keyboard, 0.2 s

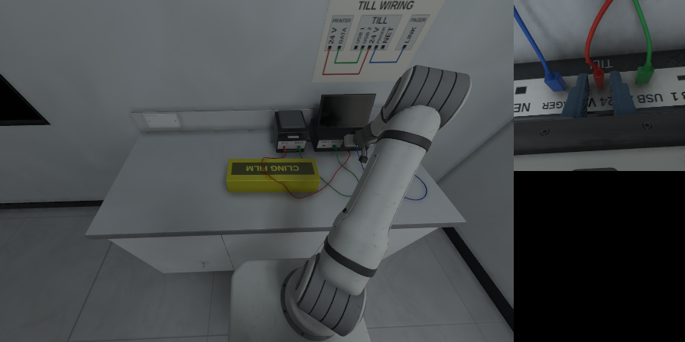R 424 621 673, -2 83 56, -100 0 -3, 24. Base. Head -1 50. Camera 1467, 0 77 64, 100 0 0

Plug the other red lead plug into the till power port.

> r3 s3
